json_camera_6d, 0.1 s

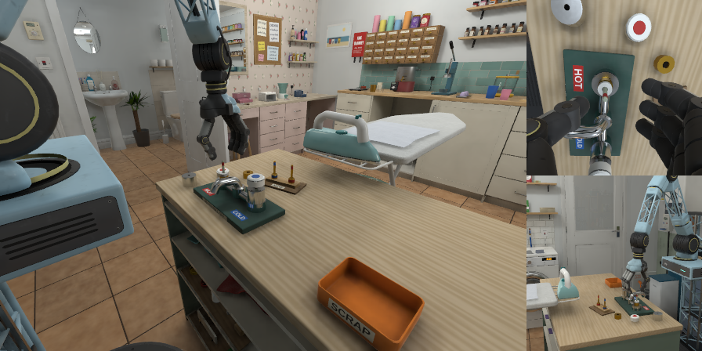R -126 -84 789, 5 90 44, 76 -33 57, 65, tips 0 -45 176, 30 43 178, 0 44 178, -30 42 178. Camera 386, -1 -92 -40
{"arm": {"position": [-0.126, -0.084, 0.789], "rotation": [-0.652, -0.304, 0.695, 0.757, -0.325, 0.567], "gripper": 0.065, "thumb": [0.000, -0.045, 0.176], "index": [0.030, 0.043, 0.178], "middle": [0.000, 0.044, 0.178], "ring": [-0.030, 0.042, 0.178]}}

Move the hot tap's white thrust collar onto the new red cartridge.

{"arm": {"position": [-0.132, -0.077, 0.781], "rotation": [-0.627, -0.309, 0.716, 0.777, -0.314, 0.545], "gripper": 0.065, "thumb": [0.000, -0.045, 0.175], "index": [0.030, 0.043, 0.178], "middle": [0.000, 0.043, 0.178], "ring": [-0.030, 0.042, 0.178]}}
